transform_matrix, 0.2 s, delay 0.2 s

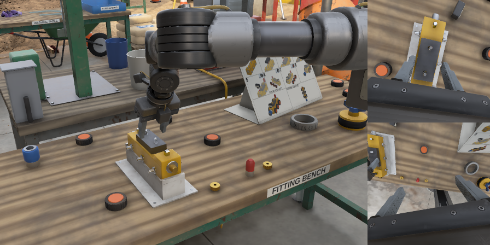R 507 52 1248, 0 0 -100, 0 -100 0, 110. L 586 351 975, 38 -16 -91, -38 -93 0, 56. Base. Camera -65 1060 1448, 55 -72 -42, -80 -60 -1
right matrix: 1.000 0.000 0.000 0.507 0.000 -1.000 -0.001 0.052 0.000 0.001 -1.000 1.248; gripper: 0.110
left matrix: 0.845 -0.378 0.378 0.586 -0.343 -0.926 -0.158 0.351 0.409 0.004 -0.912 0.975; gripper: 0.056
base: 0.000 0.000 0.000

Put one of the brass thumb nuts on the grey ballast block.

right matrix: 1.000 0.000 0.000 0.507 0.000 -1.000 0.000 0.051 0.000 0.000 -1.000 1.248
left matrix: 0.915 -0.326 0.239 0.544 -0.305 -0.945 -0.121 0.334 0.266 0.038 -0.963 1.003
